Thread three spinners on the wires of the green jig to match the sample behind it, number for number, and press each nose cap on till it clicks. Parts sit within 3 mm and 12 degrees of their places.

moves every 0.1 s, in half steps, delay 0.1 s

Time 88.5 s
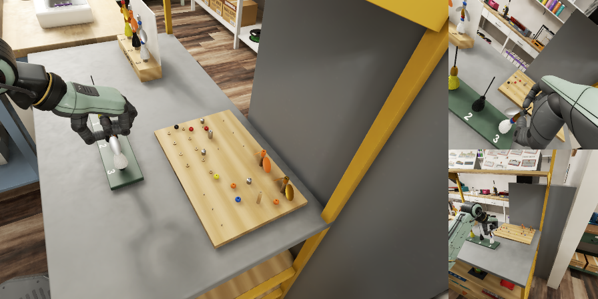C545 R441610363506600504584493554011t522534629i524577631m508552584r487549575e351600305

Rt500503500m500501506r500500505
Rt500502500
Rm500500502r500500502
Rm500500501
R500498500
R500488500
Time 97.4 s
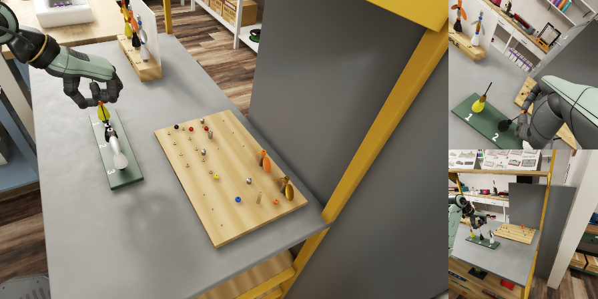C545 R429611385501600500586499551000t523541629i524568631m508553579r486550571e355599313

R500566500
R500552500t500501500i500499500
R500536500t500499500i500501500
R500520500
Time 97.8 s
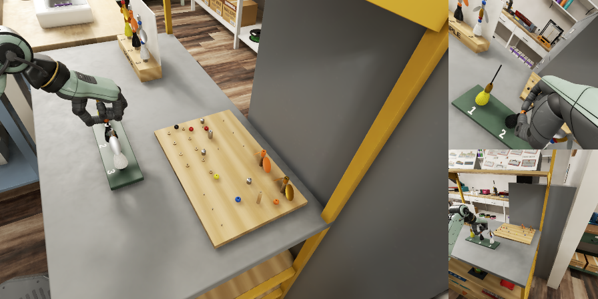C545 R429621385502600501586498551001t523540630i524568631m508553579r486550571e351600308

R500510500t500499500i500501500
Rt500499500i500501500
Rt500497500i499504500
Rt500493500i499508499m500500503r500499503
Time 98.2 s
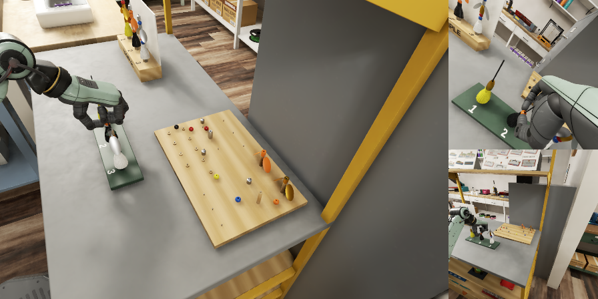C545 R429622385502600501586498551004t522539629i524570631m508553579r486550571e351600308

Rt500495499m500500506r500498505
Rt500499500i500504500m500500507r500499506
R500498500m500500506r500499505
R500488500t500502500m500500504r500500504
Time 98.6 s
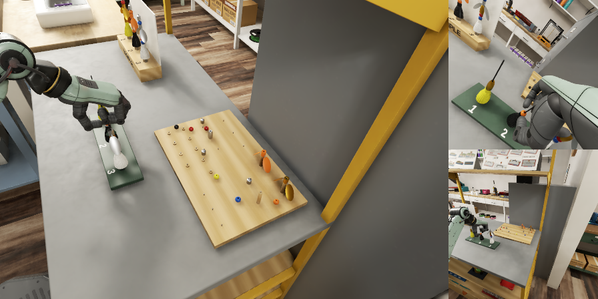C545 R429622385502600501586498551010t522535629i524577631m508552588r486548578e351600308

R500474500
R499454498
R500436500m500500501
R500418500
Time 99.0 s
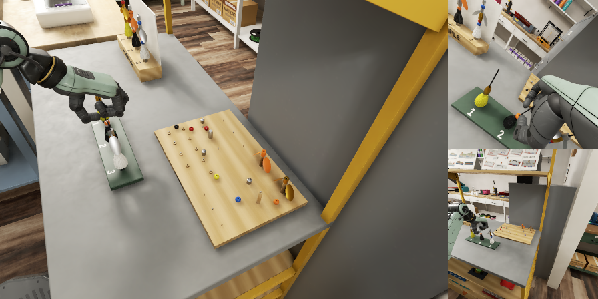C545 R429612385502600501586498551010t522536629i524577631m508552589r486549579e354599311

R503406501
R508402504500498500500
R518404504
R542424511499492503500
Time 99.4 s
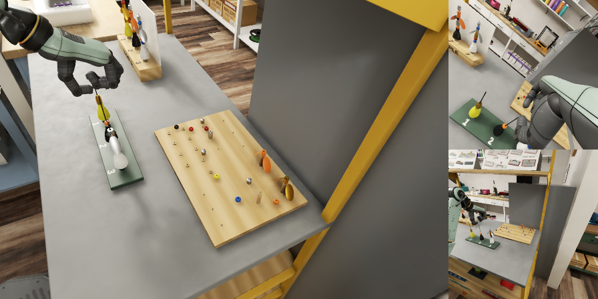C545 R431591386503600502585497552009t522536629i524577631m508552589r486549579e364596321

R568452519499488503500
R584490523498488501500
R589524524500486500500
R586544523502486499500
